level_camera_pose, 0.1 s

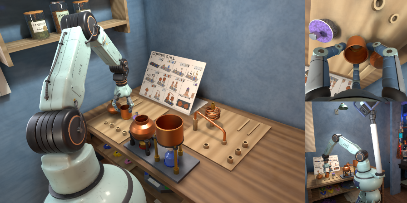R -200 626 1052, 0 100 1, -72 -1 69, 54, tips 0 -36 147, 31 19 147, -29 17 146. Base. Camera 1472, -4 49 87, 100 8 0
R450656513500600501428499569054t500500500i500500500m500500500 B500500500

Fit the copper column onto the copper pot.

R450654513500600501428499569040t500512497i486491495m512492496
